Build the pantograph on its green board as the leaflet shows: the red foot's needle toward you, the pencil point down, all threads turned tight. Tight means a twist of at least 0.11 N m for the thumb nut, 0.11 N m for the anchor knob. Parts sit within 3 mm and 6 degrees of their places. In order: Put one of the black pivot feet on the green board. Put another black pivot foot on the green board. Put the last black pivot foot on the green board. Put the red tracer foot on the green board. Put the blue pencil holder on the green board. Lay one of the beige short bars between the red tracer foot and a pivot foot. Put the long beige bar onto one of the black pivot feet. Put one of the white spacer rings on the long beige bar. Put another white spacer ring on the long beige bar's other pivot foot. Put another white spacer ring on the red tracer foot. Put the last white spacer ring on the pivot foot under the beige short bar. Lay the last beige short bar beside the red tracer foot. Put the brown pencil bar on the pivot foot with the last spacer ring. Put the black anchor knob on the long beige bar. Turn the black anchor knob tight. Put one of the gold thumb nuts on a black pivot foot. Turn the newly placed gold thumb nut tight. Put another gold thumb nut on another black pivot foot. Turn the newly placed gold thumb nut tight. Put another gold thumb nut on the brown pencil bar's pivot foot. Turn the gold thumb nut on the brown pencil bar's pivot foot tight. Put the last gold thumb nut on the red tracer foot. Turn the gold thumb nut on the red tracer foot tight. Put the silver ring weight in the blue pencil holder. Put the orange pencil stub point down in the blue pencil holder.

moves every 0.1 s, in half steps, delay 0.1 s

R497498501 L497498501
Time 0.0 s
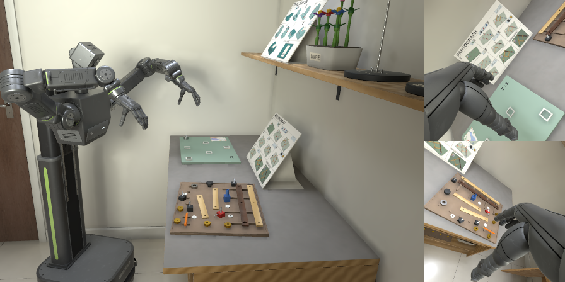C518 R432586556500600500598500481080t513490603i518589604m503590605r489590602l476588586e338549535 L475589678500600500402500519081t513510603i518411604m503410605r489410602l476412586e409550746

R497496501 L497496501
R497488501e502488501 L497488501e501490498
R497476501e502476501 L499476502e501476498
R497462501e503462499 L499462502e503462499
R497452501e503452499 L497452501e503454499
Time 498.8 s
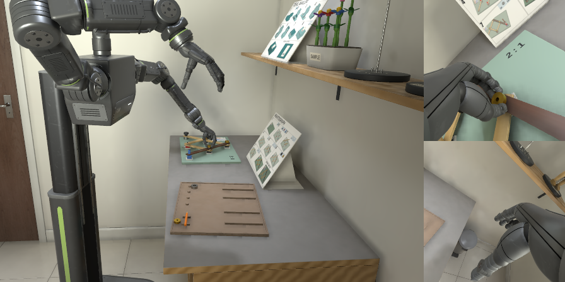C518 R498536475500600500600500490080t513490603i518589604m503590605r489590602l476588586e407499444 L504652701500600500401500485016t513476604i521447606m505446605r491465548l482465543e435551686

L500498500t501500500i500499500m499500500r500501501l500501501
L498498499500488500500t500501500m500499500
L498496499500470500500t500501500i500498500m500498500
L496496500502446501500t500502500i500498500m500498500
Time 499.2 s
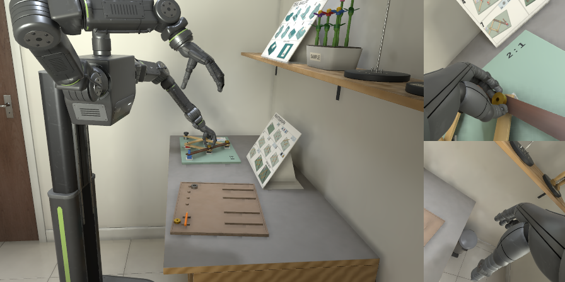C518 R498536475500600500600500490080t513490603i518589604m503590605r489590602l476588586e407499444 L504651701500600500401500483019t514478604i521446606m505445605r492466548l482466544e435551687

L497494501503416499500t500504500i500496500m500496500
L498496499501390498500t500505500i500493500m500494500r500500502l501501502
L499496497501374498500t499503500m500496500r500500505l501502502
L499498495500370500500t499502500l501501504
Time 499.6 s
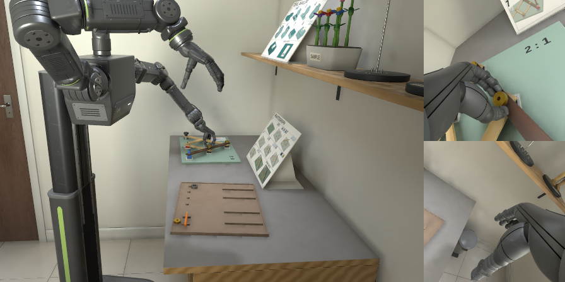C518 R498536475500600500600500490080t513490603i518589604m503590605r489590602l476588586e407499444 L503651701500600500419500441027t514481604i521442606m505441605r492466549l482467544e433552687

L499500495499368502500i499499500l500500503
L498502496499370502500r500500502l500500502
L497502498499378502500r500500502l500500501
L498500499502398501500l500500501
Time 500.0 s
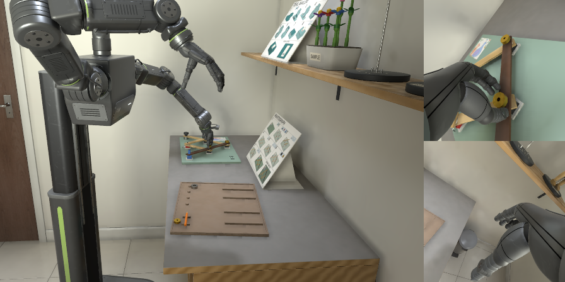C518 R498536475500600500600500490080t513490603i518589604m503590605r489590602l476588586e407499444 L504651701501600499487500401032t513483604i520438606m505439605r492466554l482468548e443558683

L499500497502436501500e545518471
Ll500500501
hold
hold
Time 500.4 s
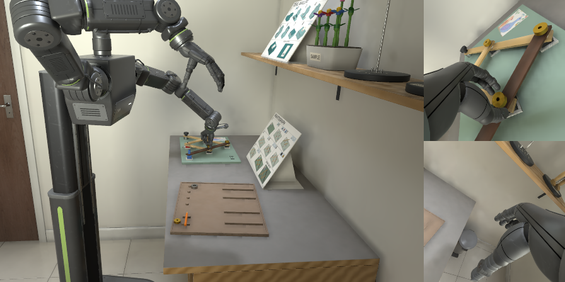C518 R498536475500600500600500490080t513490603i518589604m503590605r489590602l476588586e407499444 L504651701500600500533500406032t513483604i520438606m505439605r492466555l482468549e451561678

hold
Lt500496500i500505500m500504500
Lt500495500i500507500m500505500
Lt500495500i500507500m500505500
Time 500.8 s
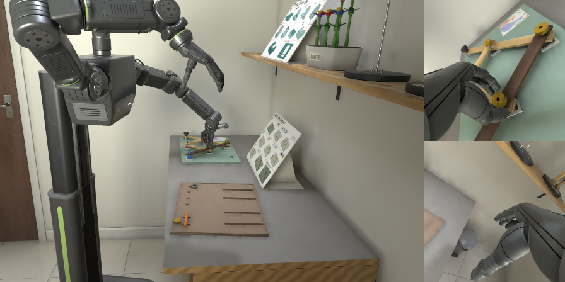C518 R498536475500600500600500490080t513490603i518589604m503590605r489590602l476588586e407499444 L504651701500600500533500406028t513481604i520440606m505441605r492466555l482468550e451561678

Lt500496500i500507500m500505500
Lt500496500i500507499m500505500
L497498501500502500500t500501500i500502499m500506500
L498498499t500496499i500504499m500502499
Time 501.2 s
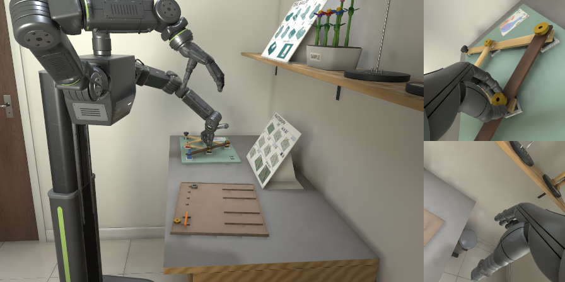C518 R498536475500600500600500490080t513490603i518589604m503590605r489590602l476588586e407499444 L504651701500600500533500406019t513478605i520447606m505446606r492466555l482468550e451561678

L498498499500506500500t501489497i499505498m500503498r500500498l501499499
L498500496500530500500t501487497i499506499l501499498
L497500498500560500500r500500497
L497500498500588500500i499507498m500505498l501500498
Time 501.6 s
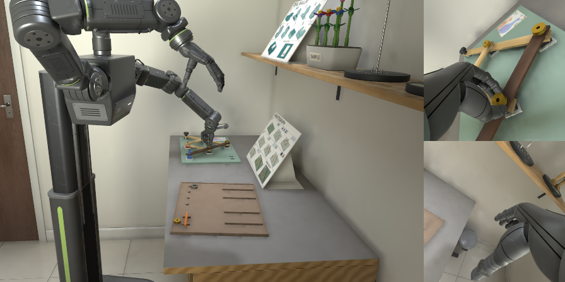C518 R498536475500600500600500490080t513490603i518589604m503590605r489590602l476588586e407499444 L504652701500600500522500403017t513477604i520447606m505446605r492466553l482467548e449560680

L497500498500606500500t500489497m500506498r500500498l500500498
L497500498500614500500t500487496i499509497r500500498
L496500500500618500500t500485495m500507497r500500498l500500498
L497498498498620499500r500500498
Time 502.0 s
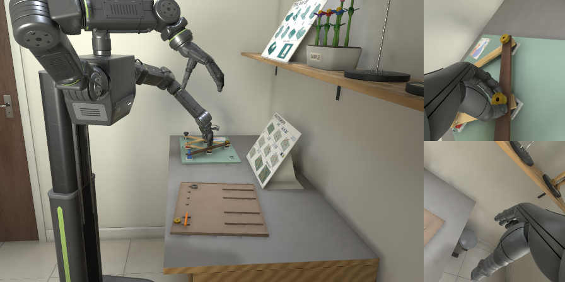C518 R498536475500600500600500490080t513490603i518589604m503590605r489590602l476588586e407499444 L504652701500600501468501405017t514476604i520448606m505446605r492466551l482467546e441557684

L497498498498618499500r500500498l500499498
L498498499498612499500r500499498
L496500500500598500500
L497498501500566500500
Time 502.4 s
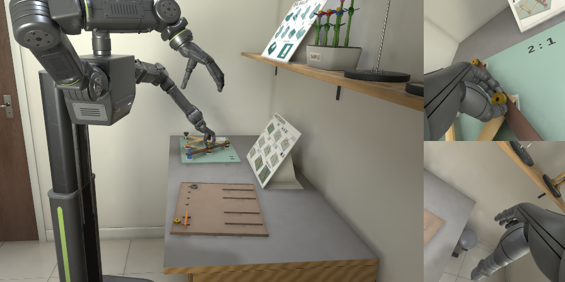C518 R498536475500600500600500490080t513490603i518589604m503590605r489590602l476588586e407499444 L504652701500600500414500450016t514476604i521448606m505446605r492466549l482466544e433553687

hold
Lt499486496i498509497r500499499l500499499
hold
hold
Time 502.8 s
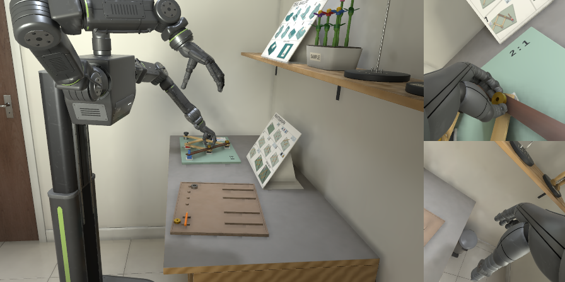C518 R498536475500600500600500490080t513490603i518589604m503590605r489590602l476588586e407499444 L504652701500600500403500476016t514476604i521448606m505446605r492465548l482466544e433552687

hold
hold
hold
hold
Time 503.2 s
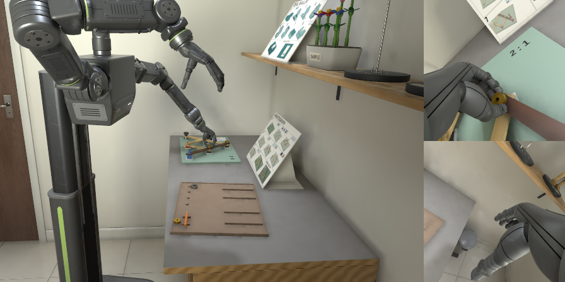C518 R498536475500600500600500490080t513490603i518589604m503590605r489590602l476588586e407499444 L504652701500600500403500476017t513476604i521448606m505446605r492464547l482465543e433552687

hold
Lt500492498i499504499m500504499
L497498498501496498500t501500500i500500501m500501500
L496496500501474498500t500501500i500499500m500499500
L496494500500446500500t500502500i500499500m500498500
L497496498500416500500t500502500i500498499m500498500
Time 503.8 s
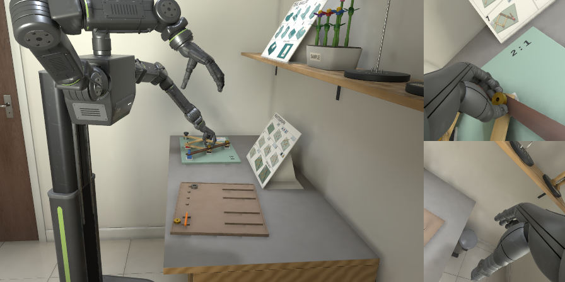C518 R498536475500600500600500490080t513490603i518589604m503590605r489590602l476588586e407499444 L503651701500600500405500468020t513478604i521446606m506445605r492464547l482465543e432552687

L498496496500396500500t500502500i500497500m500497500
L498498496500384500500t500505500i500491499m500495500r500500501l500501502e536518486
L497498498500380500500t499503500i499493500r500502505l501502503
L499500497500380500500i499496500l500502504
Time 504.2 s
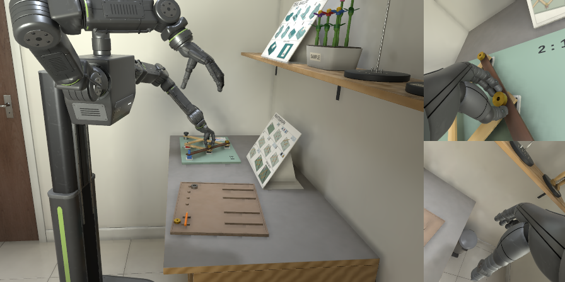C518 R498536475500600500600500490080t513490603i518589604m503590605r489590602l476588586e407499444 L503651701500600499443500418028t513482604i521440605m506440606r492465548l482466544e437555685

L499500497502382501500r500501503e566532467
L499500497502388501500r500500502
L498500499501400503500l501500501
L499500497499434502500r500500503l501500503
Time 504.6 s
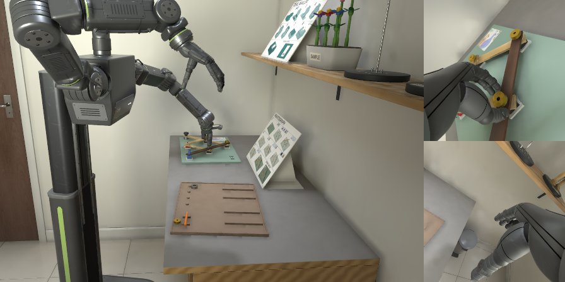C518 R498536475500600500600500490080t513490603i518589604m503590605r489590602l476588586e407499444 L503651701501600500511500401031t513483604i520438606m506439606r492466553l482467547e448561680

Lr500500502l500500501
Ll500500502
Lr500500501
L498498499500500500500
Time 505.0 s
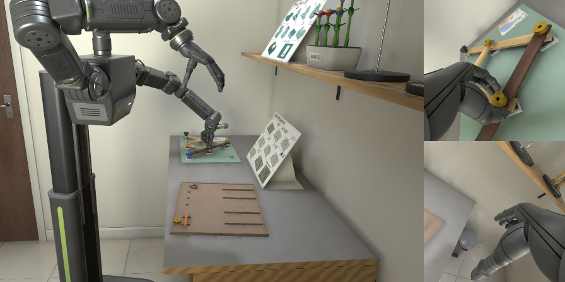C518 R498536475500600500600500490080t513490603i518589604m503590605r489590602l476588586e407499444 L504651701500600500532500405031t512483604i520438606m506439606r492466555l482467549e450562678

Lt500497500i500504500m500503500
Lt500495500i500506500m500506500
Li500507500
L497498501t500496500i500507499m500506499
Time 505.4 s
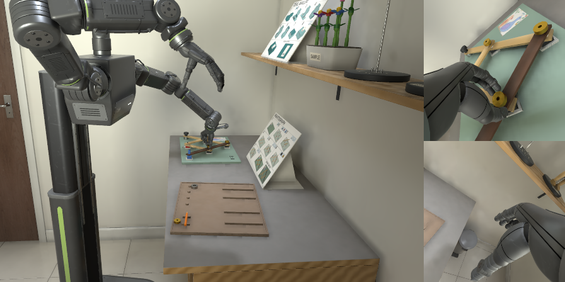C518 R498536475500600500600500490080t513490603i518589604m503590605r489590602l476588586e407499444 L504651701500600500532500405024t513479604i520443606m506443606r492466555l482467550e450562678

Lt500496500i500507499m500506499
L497498501500502500500t500501500i500502500m500501500
L498498499t501494498i499502499m500502499r500500499
Lt501487496i499505498m499504498r500500498l500500498
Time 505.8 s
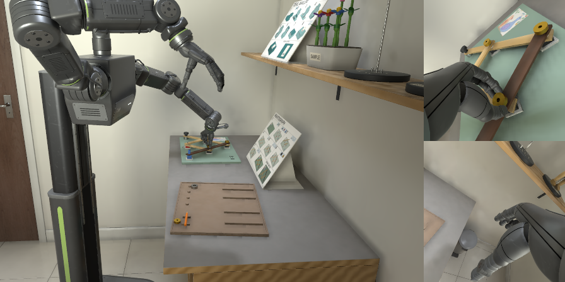C518 R498536475500600500600500490080t513490603i518589604m503590605r489590602l476588586e407499444 L504651701500600500532500405020t513479605i520447606m506446605r492466555l482467550e450562678

L498500496500506500500t501484495i499507497m499506497r500500497l501500498
L497500498500530500500t501486496i499507498
L497500498501560498500i499507498m500507497r500500498l501500498
L496500500501590498500m500507498r500500498
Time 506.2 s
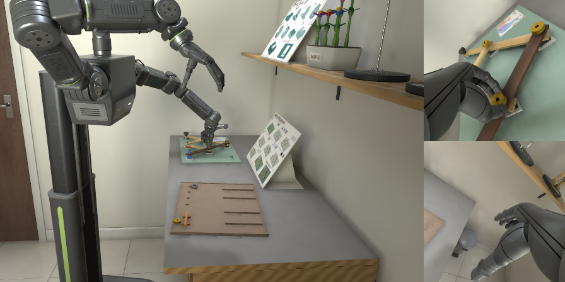C518 R498536475500600500600500490080t513490603i518589604m503590605r489590602l476588586e407499444 L504652701500600500521500402017t513476604i520447605m505446605r492466553l483467548e448561680

L496498500500608500500r500500498l500500498
L496498500500618500500
L496500500500622500500t499487497r499500498l500500498
L498500499500622500500
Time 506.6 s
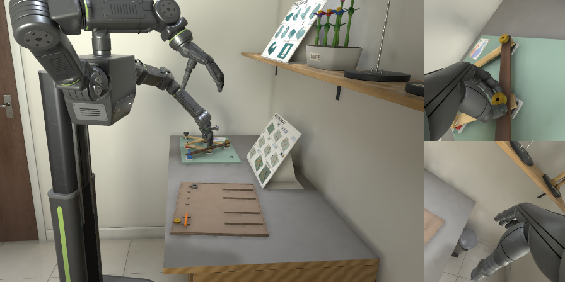C518 R498536475500600500600500490080t513490603i518589604m503590605r489590602l476588586e407499444 L504652701500600500457500410017t514476604i520447605m505447605r492466551l483467546e437555685

L498498499500620500500r500500498l500499498
L497500501498610499500
L496500500498594499500
L497500501498562499500t499487496r500499499l500499499
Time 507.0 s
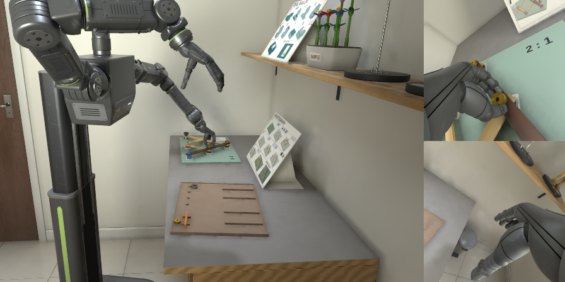C518 R498536475500600500600500490080t513490603i518589604m503590605r489590602l476588586e407499444 L504652701499600500409499459017t514476604i520447605m505446605r492466549l482466544e432552687

hold
hold
hold
Lr499499499
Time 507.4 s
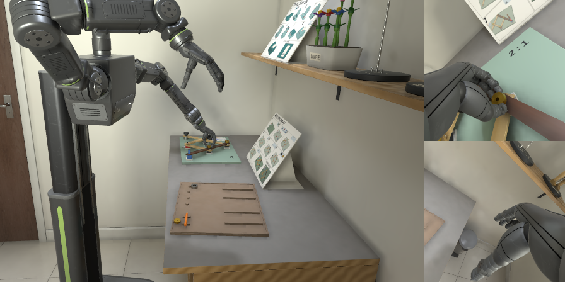C518 R498536475500600500600500490080t513490603i518589604m503590605r489590602l476588586e407499444 L504652701500600500402500478017t513476604i520447605m505446605r492466548l482466543e433552687

Lt499490497i499506499m500505498
Lt500497499i500502499m500502499r500499500
L497498501501496498500t500501500i500499500m500499500r501501501
L498496499501476498500t500501500i500499500m500499500
L498494499501450498500t500502500i500498500m500498500
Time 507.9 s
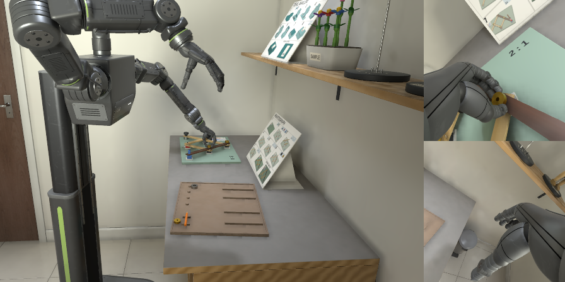C518 R498536475500600500600500490080t513490603i518589604m503590605r489590602l476588586e407499444 L504652701500600500403500477019t514477604i521446605m505445605r492465548l482465543e433552687

L498494499500420500500t500502500i500498500m500498500
L498496499500396500500t500505500i500494500m500494500r500500501l500500501
L498498496500382500500t500504500m500495500r499500503l501502502e538518488
L498500496500378500500t499503500i499496500r499501503l500501504
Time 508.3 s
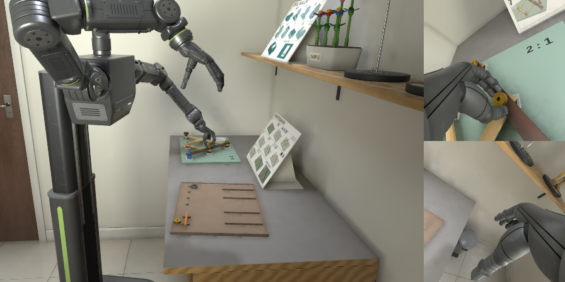C518 R498536475500600500600500490080t513490603i518589604m503590605r489590602l476588586e407499444 L504651701500600500421500439025t513480604i521443605m505442605r492466548l482465543e433553687

L499498497502378501500r499500505l500501503
L498498499502380501500r500500504
L497500498501386503500l500500501
L498500499499400502500r500500502l500500501
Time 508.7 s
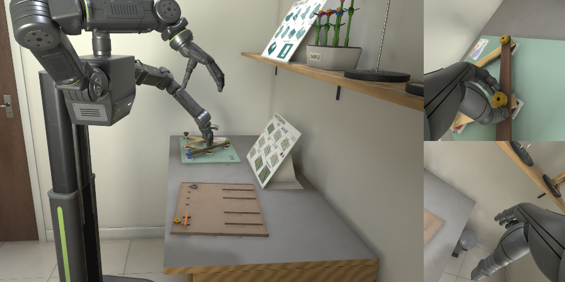C518 R498536475500600500600500490080t513490603i518589604m503590605r489590602l476588586e407499444 L504651701501600500484500401031t513483604i520439605m505439605r491466553l482467547e442558683

L499500497499432502500l500500501
L499500497l500500501
Ll500500501
Ll501500501
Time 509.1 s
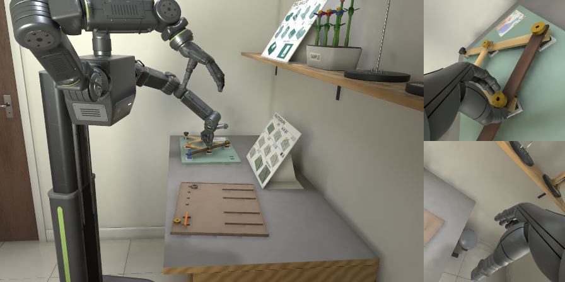C518 R498536475500600500600500490080t513490603i518589604m503590605r489590602l476588586e407499444 L504652701500600500530500405031t513483604i520439605m505439605r492466555l482467548e449563678

Ll501500501
Lt500498500i500503500m500503500l501500501
Lt500496500i500505500m500505500l500500501
Lt500496500i500505500m500505500
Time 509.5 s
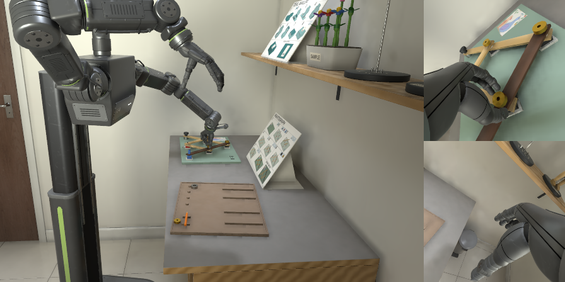C518 R498536475500600500600500490080t513490603i518589604m503590605r489590602l476588586e407499444 L504652701500600500531500405029t513482604i520440605m505440605r492466555l482467549e450563678

Lt500496500i500505500m500505500
Lt500497500i500505500m500505500
L498498499501502498500t500497500i500506500m500505500
L498498499t500499500i500502500m500501500
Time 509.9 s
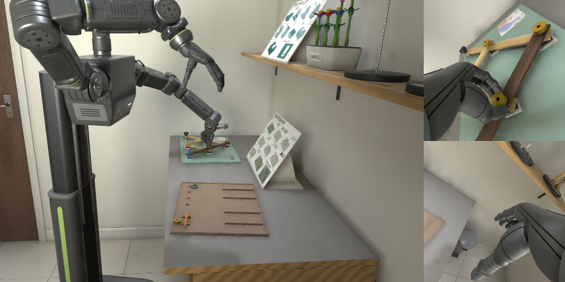C518 R498536475500600500600500490080t513490603i518589604m503590605r489590602l476588586e407499444 L504652701500600500530500405020t513478604i520446606m505446606r492466555l482467550e449563678

Lt501492498i499503498m500503498r500500499l500500499
L497500498500506500500t501486496i499505498m500505497r500500497l501500498
L497500498500532500500t501485496i499506498m500506497
L497500498500562500500i499508498m500507497l501500498e472476520
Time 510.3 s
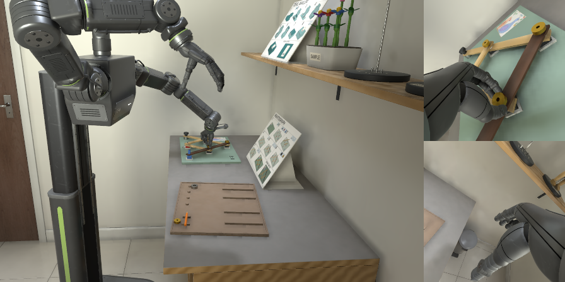C518 R498536475500600500600500490080t513490603i518589604m503590605r489590602l476588586e407499444 L504652701500600500529500404018t513477604i520446605m505446605r492466554l482467549e449563679

L496500500500592500500r500500498l500500498
L496498500500608500500r500500498
L496498500500618500500r500500498l500500498
L497498498500622500500
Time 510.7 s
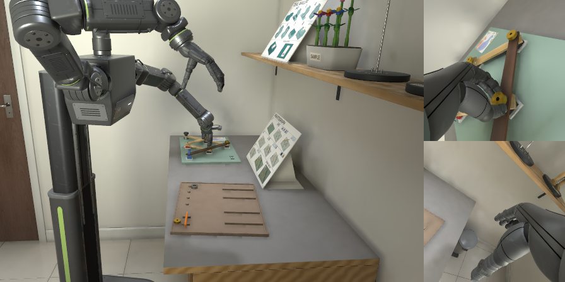C518 R498536475500600500600500490080t513490603i518589604m503590605r489590602l476588586e407499444 L504652701500600500472500404017t514476604i520447605m505446605r492466551l482467546e439557684

L498498499500624500500r500500498l500499498
L498498499500622500500
L497500501500608500500
L496500500498590499500t499487496r500499498l500499499
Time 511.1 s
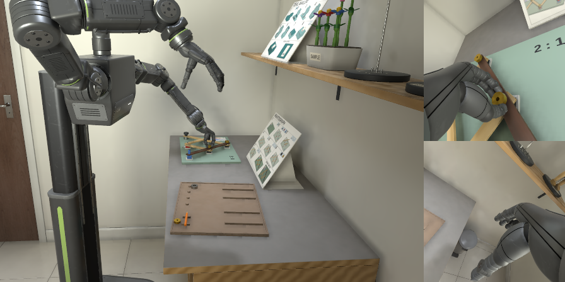C518 R498536475500600500600500490080t513490603i518589604m503590605r489590602l476588586e407499444 L504652701499600501419500441017t514476604i520447605m505446605r492467549l482466544e433553687

L497498501498556499500
L499498502499528497500
hold
hold
